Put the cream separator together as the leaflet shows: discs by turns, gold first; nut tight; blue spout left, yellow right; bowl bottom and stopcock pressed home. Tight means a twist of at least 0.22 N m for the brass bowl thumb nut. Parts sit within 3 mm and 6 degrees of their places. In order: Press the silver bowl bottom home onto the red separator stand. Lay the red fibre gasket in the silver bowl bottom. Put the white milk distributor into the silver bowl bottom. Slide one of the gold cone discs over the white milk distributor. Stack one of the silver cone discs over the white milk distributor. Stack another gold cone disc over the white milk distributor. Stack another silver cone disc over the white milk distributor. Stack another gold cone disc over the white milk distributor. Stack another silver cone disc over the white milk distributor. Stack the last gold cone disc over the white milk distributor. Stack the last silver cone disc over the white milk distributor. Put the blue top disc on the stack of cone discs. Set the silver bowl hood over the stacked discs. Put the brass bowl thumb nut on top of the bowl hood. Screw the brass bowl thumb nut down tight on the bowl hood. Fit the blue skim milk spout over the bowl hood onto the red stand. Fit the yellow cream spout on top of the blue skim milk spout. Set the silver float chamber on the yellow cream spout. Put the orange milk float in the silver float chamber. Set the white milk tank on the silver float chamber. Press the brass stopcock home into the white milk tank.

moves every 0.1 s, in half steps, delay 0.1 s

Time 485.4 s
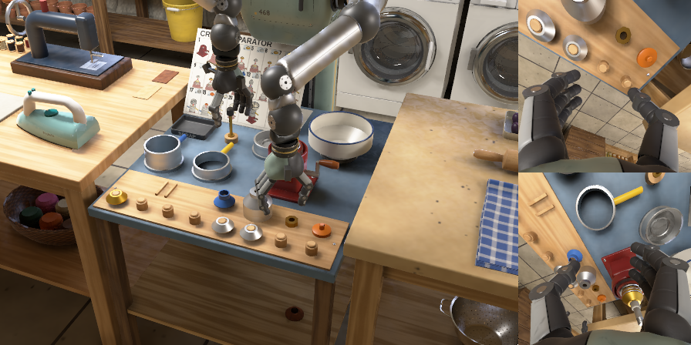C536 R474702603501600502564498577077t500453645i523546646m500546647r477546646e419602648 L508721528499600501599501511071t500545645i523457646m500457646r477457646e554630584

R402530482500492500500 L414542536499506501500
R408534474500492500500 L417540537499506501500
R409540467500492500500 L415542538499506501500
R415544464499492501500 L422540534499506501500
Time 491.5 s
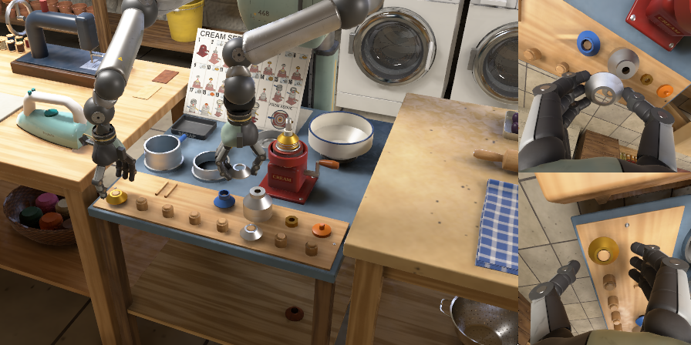C536 R400738572501600502545498589077t500453645i523546646m500546647r477546646e419639639 L488712556498600499600502502054t500535645i523470646m500464647r477471646e555618585

L548420554t500491499r500500501e550422516
L553426563e557430518
L558440566e560444518
L565456570e566450521
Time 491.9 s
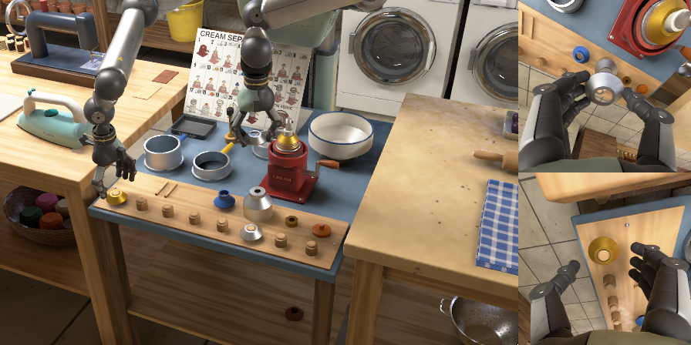C536 R400738572501600502545498589077t500453645i523546646m500546647r477546646e419639639 L499693570497600499600503502054t500535645i523471646m500464647r477471647e573599589

L569476578e567468517
L565498576e562492508
L561512569
L548518554
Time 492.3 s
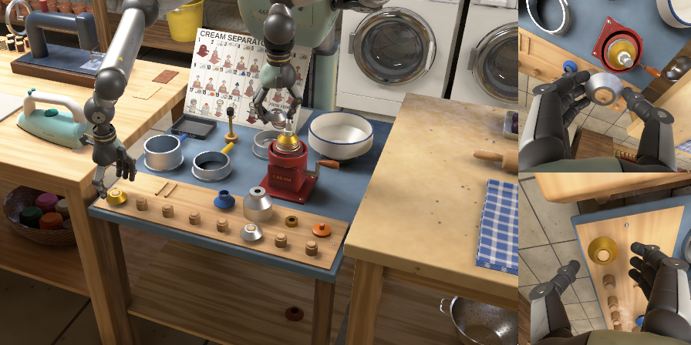C536 R400738572501600502545498589077t500453645i523546646m500546647r477546646e419639639 L514690585498600500600502502054t500535645i523471646m500464647r477471647e588595591

L530516535
L515510519
hold
hold
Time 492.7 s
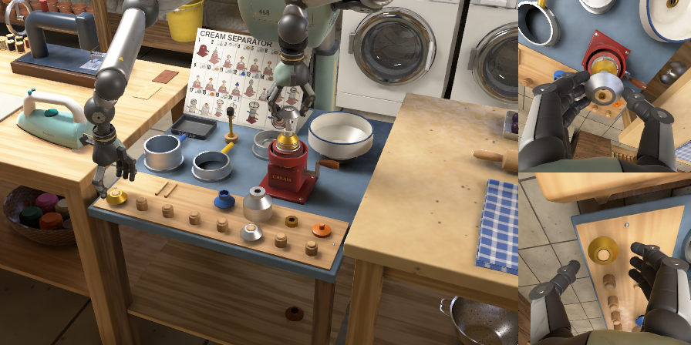C536 R400738572501600502545498589077t500453645i523546646m500546647r477546646e419639639 L520693592498600500600502502054t500535645i523471646m500464647r477471647e592597591

hold
hold
Li500501500r500502499
L497500500
hold
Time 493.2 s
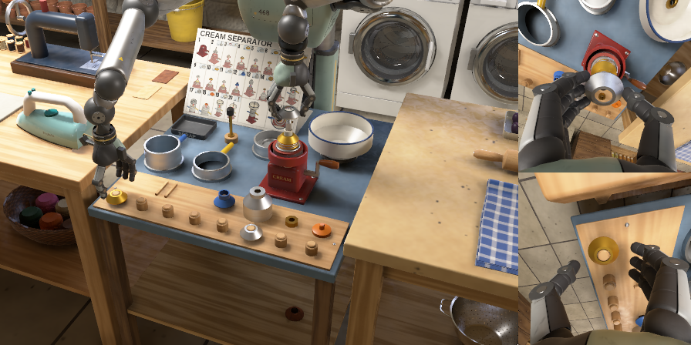C536 R400738572501600502545498589077t500453645i523546646m500546647r477546646e419639639 L519693592498600500600502502054t500535645i523470646m500464647r477471646e591597591

L499500501
hold
hold
R500512503t500501500i500498500m500498500r500498500 L501512501499500501500
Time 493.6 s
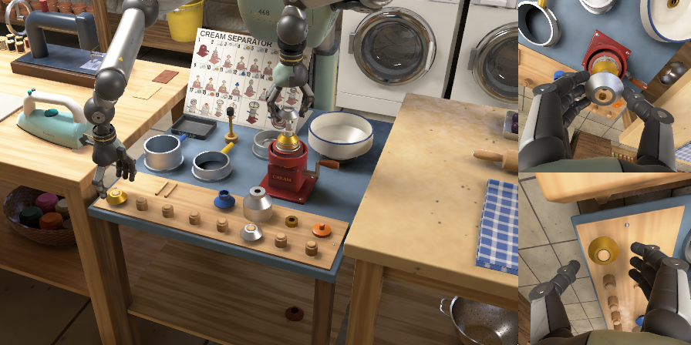C536 R400738572501600502545498589077t500453645i523546646m500546647r477546646e419639639 L519693591498600500600502502054t500535645i523470646m500464647r477471646e591597591

R500524503i500499500m500499500r500499500 L503528500496500501500
R501528501t500505500i500497500m500498500r500497500 L503544500
R501526501t500502500m500497500 L501554501e484526485
R501524504t500502500m500498500 L501554501
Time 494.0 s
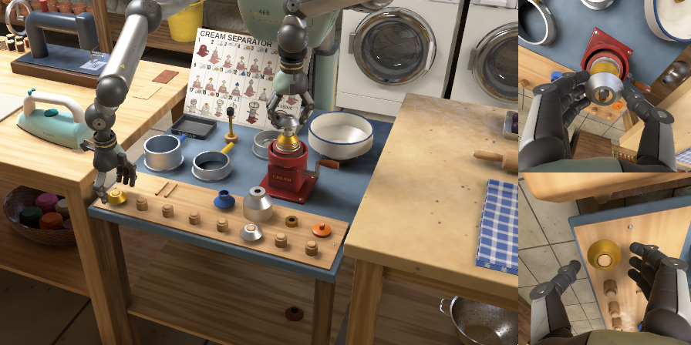C536 R400744571501600502545498589072t500455645i523544646m500544647r477544646e422644637 L519702591498600499600502502054t500535645i523470646m500464647r477471646e589601588

R501518504 L501546501
R501514504 L501536504
R501508504 L503524503
R503504506 L501510501
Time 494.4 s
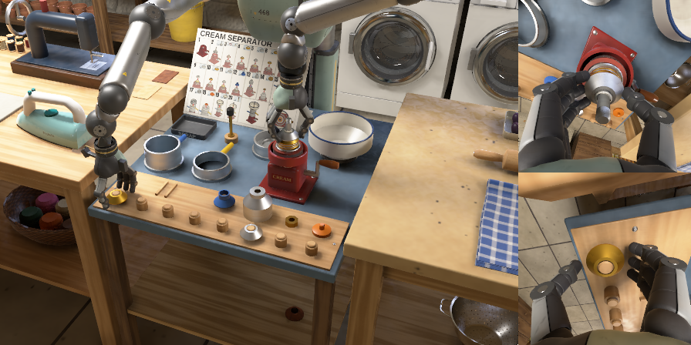C536 R399748571501600502545498589071t500455645i523543646m500544647r477543646e423647637 L519711591498600499600502502054t500535645i523470646m500464647r477471646e587606586

hold
hold
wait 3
R500498506
hold
